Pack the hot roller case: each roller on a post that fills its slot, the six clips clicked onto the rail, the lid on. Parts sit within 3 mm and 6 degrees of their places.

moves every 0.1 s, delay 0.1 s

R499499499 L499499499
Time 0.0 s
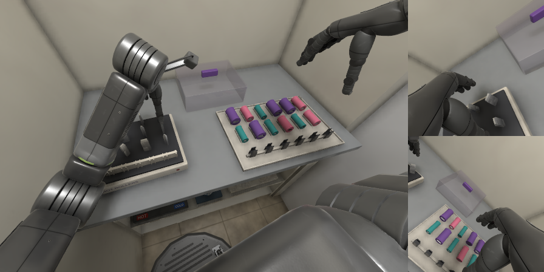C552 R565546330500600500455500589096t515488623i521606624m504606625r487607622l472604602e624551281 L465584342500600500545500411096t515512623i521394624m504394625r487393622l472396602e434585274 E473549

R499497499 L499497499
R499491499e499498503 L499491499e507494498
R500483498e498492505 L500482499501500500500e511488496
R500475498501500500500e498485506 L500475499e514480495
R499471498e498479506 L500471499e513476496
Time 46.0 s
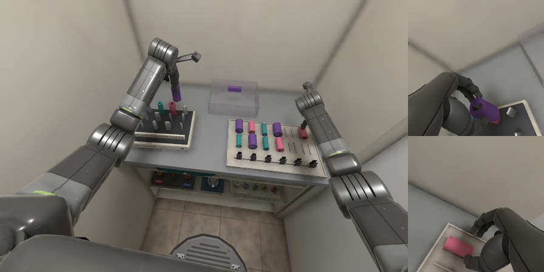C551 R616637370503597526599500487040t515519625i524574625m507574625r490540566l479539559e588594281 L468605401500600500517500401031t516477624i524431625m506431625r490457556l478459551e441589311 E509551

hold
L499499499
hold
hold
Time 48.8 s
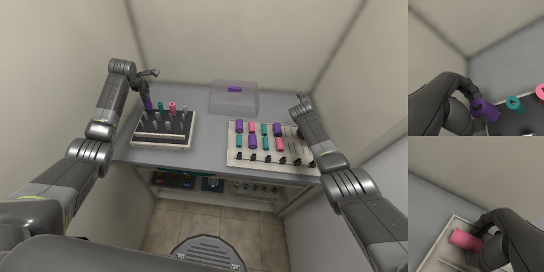C551 R616649372503597526599500487029t515525625i524569625m506569625r490540566l479539559e584594284 L431624405500600500514500401031t515477624i524431625m506431625r490457556l478459551e424594305 E509551

Rt500501500i500499500m500501500 L500518499
Rt501510498i499496499m500496499r500500499l500500499 L500512499t500487497i499507498m500506498
Rt502519494i498491497m500492497r500500497l500500498 Lt501495499i500502499m499502499
R500496499t502526491i498487496m499488495l501500497 L501500498t501500500i500499500m499500500
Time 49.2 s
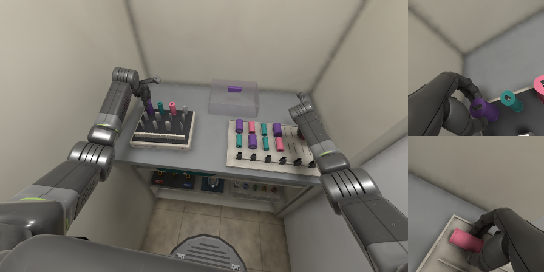C551 R616649372503597526599500487026t515527624i524568625m506568625r490540565l479539558e584594284 L431629405500600500514500401032t515478624i524431625m506431625r490457556l478459551e424595304 E509551

R499483499r500500497 L501499497t501501500i500498500m500499500
R497468498501498501500i499486496m499487496r500500497l501501497 L501497497t500502500i500498500m500498500
R490461496502493504500 L500487497t500502500i500498500m500497500
R482465494502487506500r500500497l500500498 L503475496501501500500t500503500i500497500m500497500
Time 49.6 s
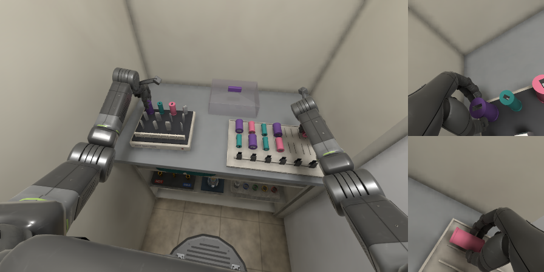C551 R614640372501596527600502490025t515528624i524567625m506568625r490540561l479540555e587595281 L432629405500600500514500401036t515480624i524428625m506428625r490457556l478459551e424595304 E509551

R476471493502483508500r500501497l500500498 L512468491503505497500t500502500i500498500
R473476493502481509500e516507484 L523471485504509494500t500501500r500502502l500501501
R472479494503480510500 L531477480506512492500r500501504l500501503
R473480494503480509500m500488495r500501498l500501498 L534479479507513491500r500502507l501503504
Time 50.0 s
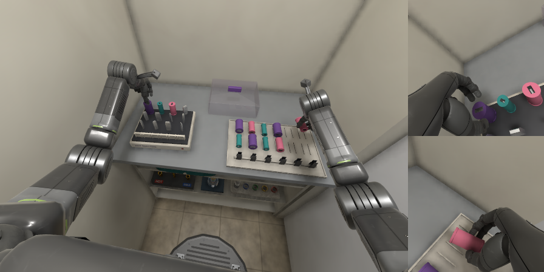C551 R605631370487595528599511510025t515527624i524567625m506567625r490541558l479540553e591597277 L437619402505600504507503400040t515481624i524426625m506426625r490458557l478459551e423596303 E509551

R473481494503480509500 L536481478507513490500l501501506
R472480494502480509500 L535481479507513490500r500500504l500500504
R472480494502480509500r500501499l500501499 L536482479506513490500t500499500r500500502l500500502
R472480495502480509500 L535481479507513491500r500500502l500500502
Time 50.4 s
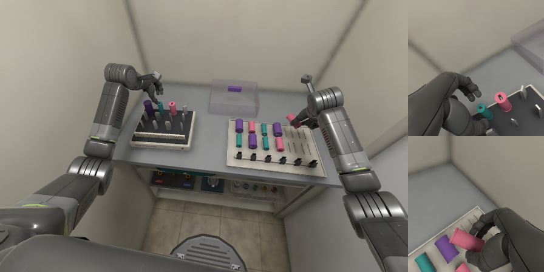C551 R593623368467591524589522539025t515527624i524567625m506567625r490542557l478541551e596599271 L453611393520597512489514402040t515481624i524426625m506426625r490459563l478461557e423603297 E509551

R473481495503481510500 L535481479507513491500
R472481495503480510500 L535482479507513490500r500500502l501500502
R473480494503481509500 L535482479506513490500r500501501
R472480495503480509500 L535482479507514490500r500501501
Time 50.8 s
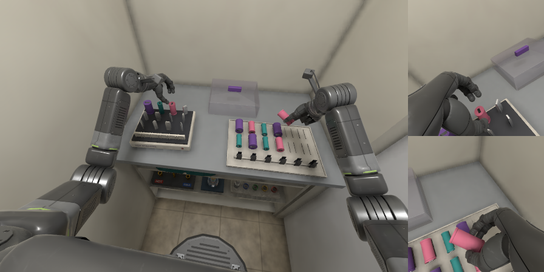C551 R582616366451586517574530561025t515527624i524567625m506567625r490543556l478541551e597599270 L466604386534593516475525406039t515481624i524426625m506426625r490459566l479461559e424607293 E509551

R472480495502480509500 L535481479507514491500
R471480495502480509500 L535482479507514490500
R471480495503480509500 L536482479507513490500
R471480495503480510500 L536482479507513490500
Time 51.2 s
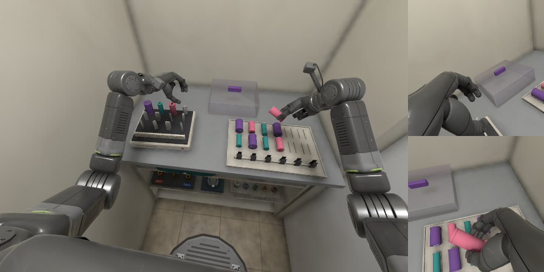C551 R571609364439579505552535578025t515527624i524567625m506567625r490543556l478541551e596598272 L480598379547586517463537415039t515481624i524426625m506426625r490460566l479461560e427610290 E509551

R471481495503480510500 L536481479507513491500
R471481495502481509500 L535482480507513491500
R471481496503481509500 L535483480507513490500
R470480496503481509500 L535482480507513490500
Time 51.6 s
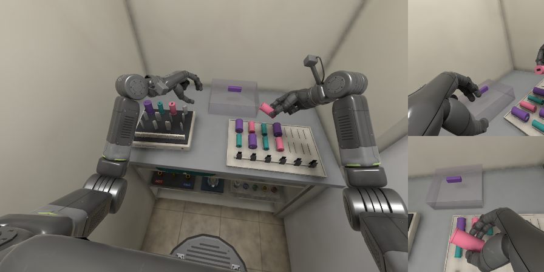C551 R559602362430571491526537589025t515527624i524567625m506567625r490543556l478541551e594597276 L494591371560578516455549426039t515481624i524426625m506426625r490460566l479461560e432612289 E509551

R470481496503480509500 L535482480507514490500
R470480495502480509500 L535482479507514491500e504499502
R470480495502480509500 L535482479507513490500e503498503
R470480495503481509500 L535482480507513490500e501496505
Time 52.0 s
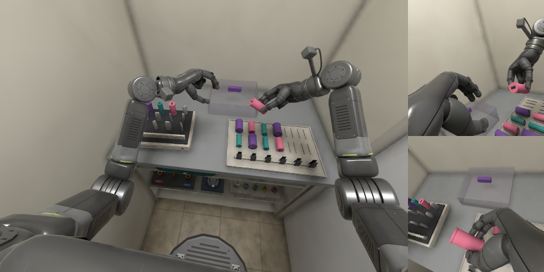C551 R548595360427563474498536593025t515527624i524567625m506567625r490543556l478541551e589594281 L508584364571569511450561439039t515481624i524426625m506426625r490460566l479461560e434613289 E509551

R469481496503481509500 L536482480507513490500e505496506
R471482496503482509500 L534483481506513491500e503494508
R481487497501487506500 L522488487504508494500e502496506
R491493497
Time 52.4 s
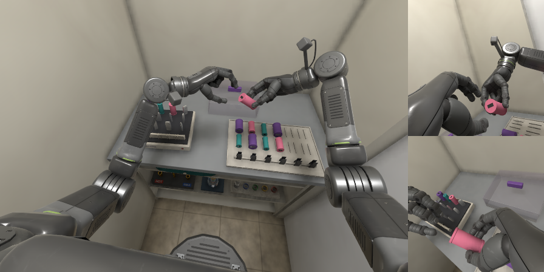C551 R538588358428556460473531591025t515527624i524567625m506567625r490543556l478541551e584591286 L521578357580560504449571452039t515481624i524426625m506426625r490460566l479461560e436611291 E509551

L501498498
hold
hold
hold
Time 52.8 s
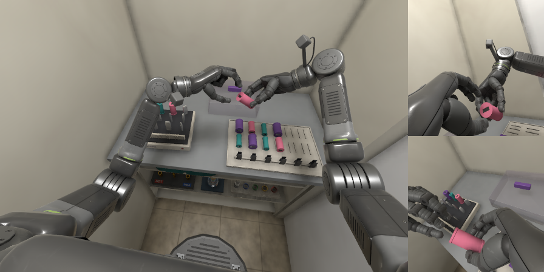C551 R538588358428556459472531591025t515527624i524567625m506567625r490543556l478541551e584590287 L521578357580560504449572452039t515481624i524426625m506426625r490460566l479461560e436611291 E509551

hold
R499500500 L499500499
hold
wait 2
Rt503525492 L508504500
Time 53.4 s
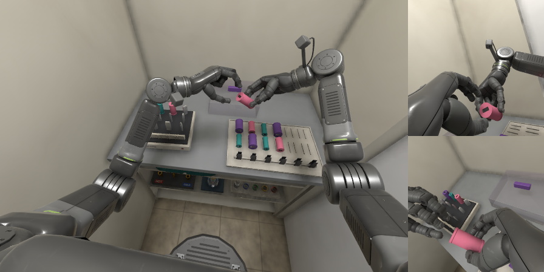C551 R537588358428556459472531591025t515527624i524567625m506567625r490543556l478541551e584590287 L521578357580560504449572452039t515481624i524426625m506426625r490460566l479461560e436611291 E509551

L516510501t500495499i500502500m500503499r500500499l500500499e505499501
L520512501t500498500m500502500r501500500l500499500e503498502
L515510500t500493499i499503500m500504499r500500499l500500499e499498503
L508505500t500501500i500501500m501500500r500500501l500500501e499499502
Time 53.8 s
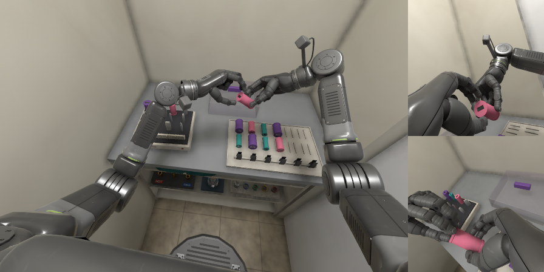C551 R537588359428556459472531591025t515527624i524567625m506567625r490543556l478541551e583590287 L527582357580560504449571452034t515477624i524428625m506428625r490460566l479461559e437611292 E509551

hold
Li500499500
Lt500499500i500502500m500502500
Lt500496500i500504500m500504500
Lm500504500
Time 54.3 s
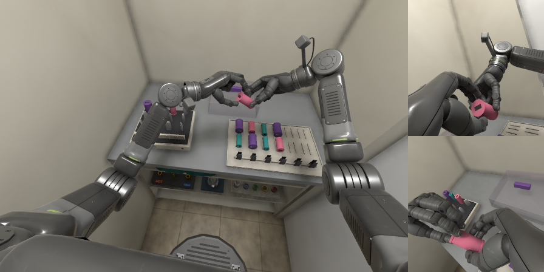C551 R537588358428556459472531591025t515527624i524567625m506567625r490543556l478541551e584590287 L528582358580560504449572452033t515478624i524429625m507429625r490460566l478461560e437611292 E509551

Li500504500m500504500
Lt500502500i500504500m500504500
Li500504500m500504500
Li500499500m500504500
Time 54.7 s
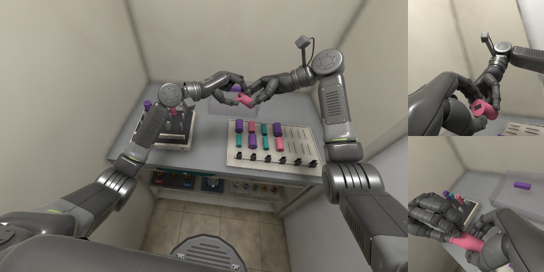C551 R537588359428556459472531591025t515527624i524567625m506567625r490543556l478541551e583590287 L528582358580560504449572452028t515477624i524434625m507434625r490460566l478461560e437611292 E509551

Lm500505500
Lt501491499i499504499m499503499r500500499l501500499
Lt501483497i499509498m499506497r500500497l501500497
Rt502519494i498490497m499491496 Lt501488498i499507499m499504498
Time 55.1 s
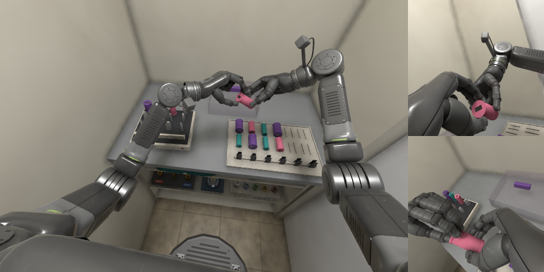C551 R537588358428556459472531591025t515527624i524567625m506567625r490543556l478541551e583590287 L528582358580560504449572452026t515476624i523435625m506436625r490460566l479461560e437611292 E509551

Rt501507499i499497499m500497499 Lt501489498m500505498r500500497l501500497
R500499498t500499500i500501500m500501500 Lt501487497i499507498m500506497r500500497l501500497
R501500498t500499500i501501500m500501500 Lt501484496i499509498m500508497r500500497
R502500499 L499499498r500500497l500500498
